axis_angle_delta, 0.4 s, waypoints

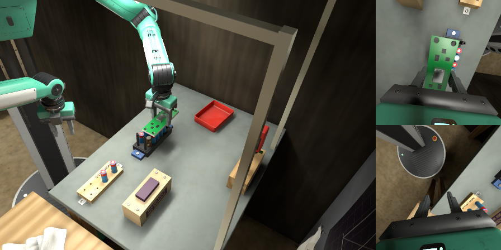R 239 119 136, 0 0 -100, 21 98 0, 45. L 317 469 146, -1 -1 -100, -84 -55 1, 57. Camera 1068 178 903, -63 34 -70, 43 90 6

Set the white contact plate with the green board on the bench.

right position: 0.0 0.0 0.0
left position: 8.5 6.8 -8.4; rotation: 0.25 -0.96 -0.16 0.1; gripper: 4.7
